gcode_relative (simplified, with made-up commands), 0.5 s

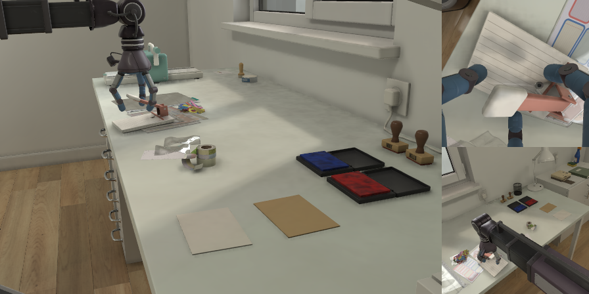R 514 -377 62, -1 0 -100, 80 -61 0, 69, tips 0 -43 146, 37 22 147, -37 21 146. Camera -482 -1164 345, 84 45 -32, 46 -89 -3

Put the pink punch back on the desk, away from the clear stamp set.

G91 G1 X-0.1 Y0.0 Z-1.6 A0.0 B0.0 C0.0 S55.4
M100 (thumb) 0.0 9.1 0.0
M100 (index) -7.9 -5.1 0.0
M100 (middle) 8.2 -4.0 0.0
